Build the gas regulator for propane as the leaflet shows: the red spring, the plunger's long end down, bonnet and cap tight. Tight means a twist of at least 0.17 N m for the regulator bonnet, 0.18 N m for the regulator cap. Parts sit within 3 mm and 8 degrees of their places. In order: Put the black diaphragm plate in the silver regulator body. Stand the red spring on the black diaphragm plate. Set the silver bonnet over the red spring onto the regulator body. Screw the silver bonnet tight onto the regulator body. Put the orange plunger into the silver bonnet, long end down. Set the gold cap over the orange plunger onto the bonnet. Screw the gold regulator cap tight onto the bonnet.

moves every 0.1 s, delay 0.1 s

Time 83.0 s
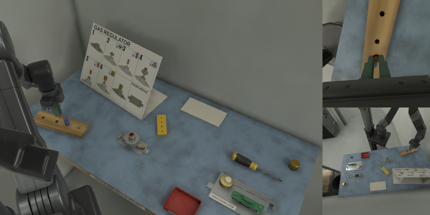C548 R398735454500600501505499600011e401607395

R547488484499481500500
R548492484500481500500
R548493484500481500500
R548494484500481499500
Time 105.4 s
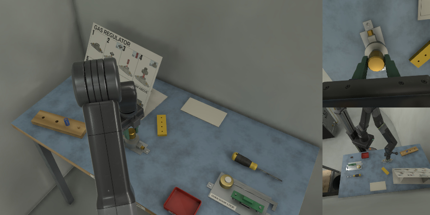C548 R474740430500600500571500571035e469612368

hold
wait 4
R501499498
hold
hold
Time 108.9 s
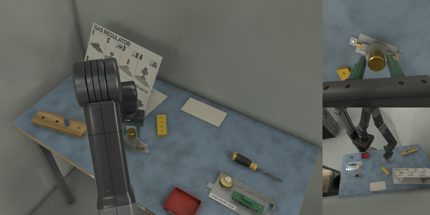C548 R474740430500600500400500502046e470612368

R500500499500446500500
R500499499500447500500
R500499499500447500500
R500499499500446500500
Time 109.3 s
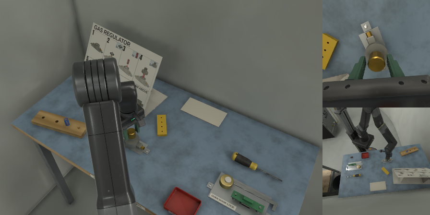C548 R474740430500600500430500428046e469612368

R500499499500446501500
R500499499500446501500
R500499499500446500500
R499499499500446500500
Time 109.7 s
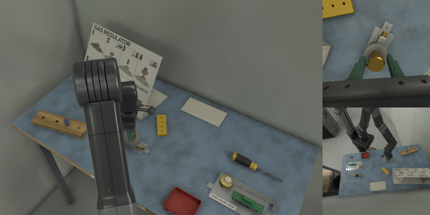C548 R474740430500600500506500400046e470612368

R499500499500447500500
R500500499501447500500
R500499499500450501500
R500499499500469500500
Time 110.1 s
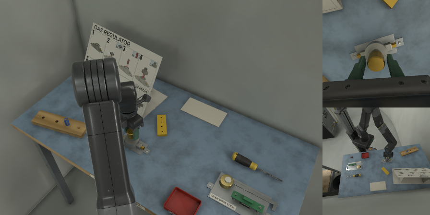C548 R474740430500600500577500436046e469612368

R500499500500489500500
R500499499
R501499499500501500460
R500499499501501500460
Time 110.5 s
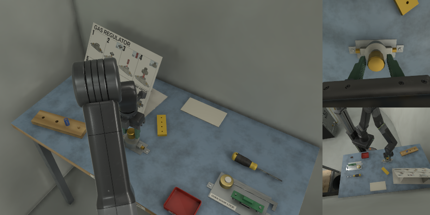C548 R474740430500600500587500451046e469612368

R500499499501500500460
hold
R500500499500500500460
hold
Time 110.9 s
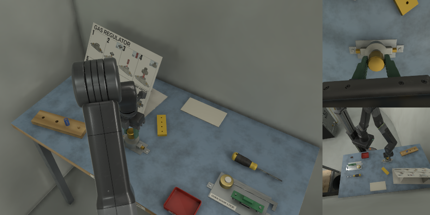C548 R474739430500600500587500451036e469612368

R500500499500504500500
R500500499500523500500
R500500499500543500500
R500500499500552500500
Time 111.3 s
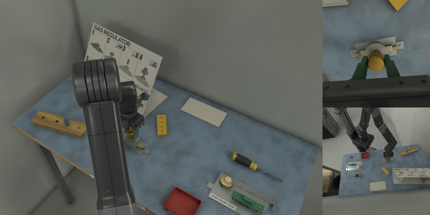C548 R474740430500600500573500431036e469612368

R500500499500554500500
R500500499500554500500
R500500499500554500500
R500500499500554500500
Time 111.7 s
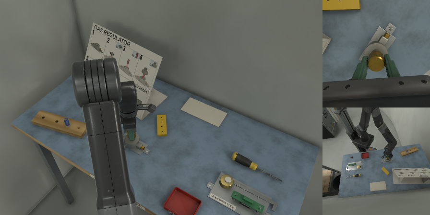C548 R474740430500600500499500400036e469612368

R500500499500554500500
R500500499500554500500
R500500499500553500500
R500500499500553500500
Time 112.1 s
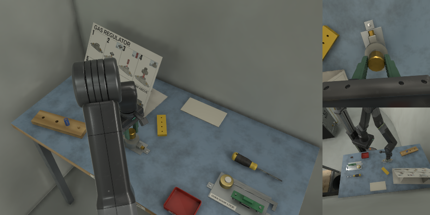C548 R474740430500600500426500433036e469612368

R500500499500554500500
R500500499500554500500
R500500499500554500500
R500500499500554500500
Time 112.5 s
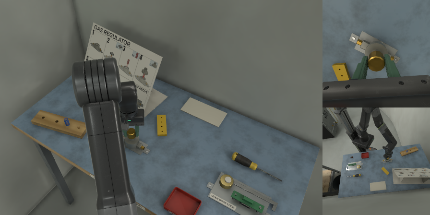C548 R474740430500600500400500509036e470612368

R501500499500554499500
R501500499500554499500
R501500499500554500500
R501500499500554500500
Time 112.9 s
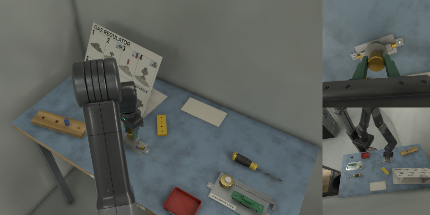C548 R474740430500600500439500579036e469612368

R501500499500554500500
R501500499500554500500
R501500499500554500500
R501500499500553500500
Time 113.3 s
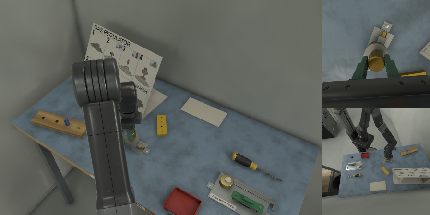C548 R474740430500600500517500599036e469612368

R501500499500553500500
R501500499500554500500
R501500499500550500500
R501500499500531500500
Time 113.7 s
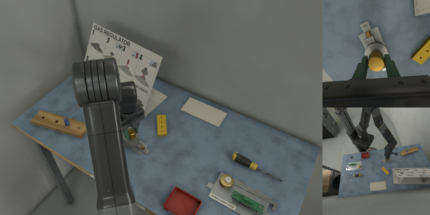C548 R474740430500600501583500555036e469612368

R501500499500511500500
hold
hold
R501500499500499500510
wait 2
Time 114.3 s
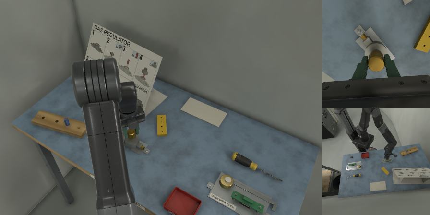C548 R474740430500600501592500539036e469612368

hold
hold
hold
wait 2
R499499499500477500500
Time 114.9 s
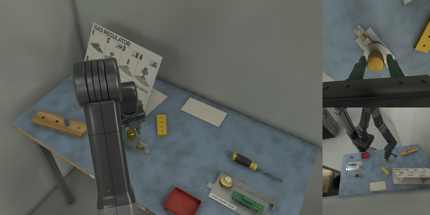C548 R474740430500600500592500539046e470612368

R499499499500454500500
R500499499500447500500
R500499499500447500500
R500499499500446500500
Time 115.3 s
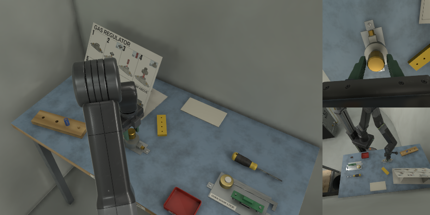C548 R474740430500600500558500582046e469612368

R500499499500446500500
R500499499500446500500
R500500499500446500500
R500500499500447500500
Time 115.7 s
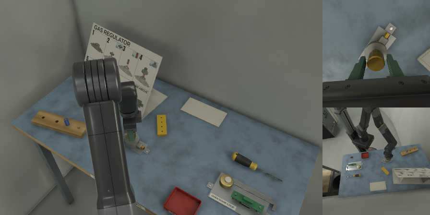C548 R474740430500600500479500598046e469612368

R500499498500447500500
R500499498500446500500
R500499499500446500500
R500500499499446500500
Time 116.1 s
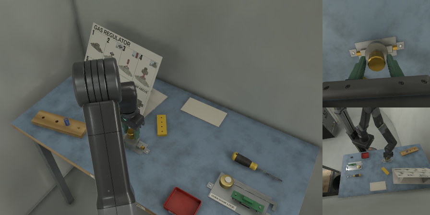C548 R474740430500600500414500551046e469612368

R500499499499446500500
R500499499500446501500
R500499499500447501500
R500499499500447500500
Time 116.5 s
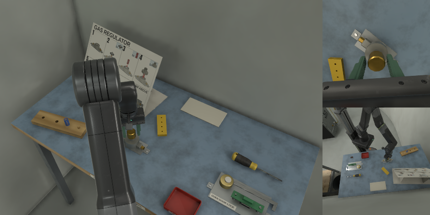C548 R474740430500600499402500481046e470613368

R500499499501446500500
R500499499500446500500
R500500499500446500500
R499500499500446500500
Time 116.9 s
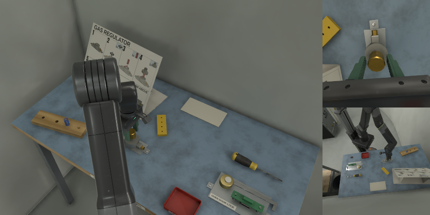C548 R474740430500600500456500410046e470612368

R500499499500446500500
R500499499500446500500
R500499499500447501500
R500499499500447501500
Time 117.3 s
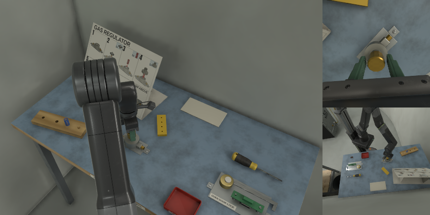C548 R474740430500600500536500407046e469613368

R500499499500450500500
R500499499501469500500
R500500499501489500500
hold
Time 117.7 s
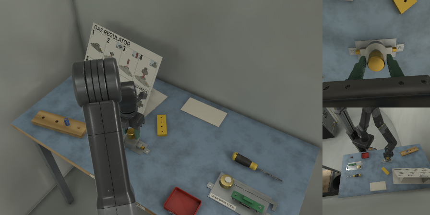C548 R474740430500600500586500450046e469612368

R500499499500500500460
R500499499500501500460
R500499499500501500460
hold
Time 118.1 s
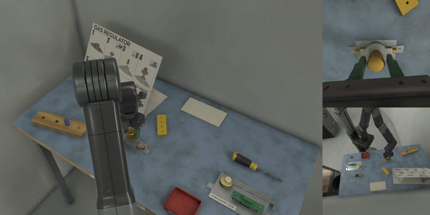C548 R474740430500600500587500451046e469612368

R500499498500500500465
hold
R500499498500503500500
R500499498500523500500
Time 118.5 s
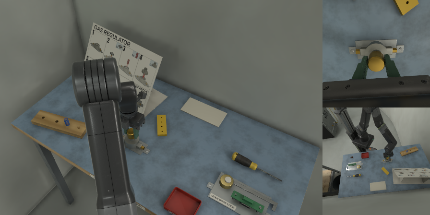C548 R474740430500600500587500450035e469612368

R500499498500544500500
R500499499500552500500
R500499499500554500500
R500499499500554500500
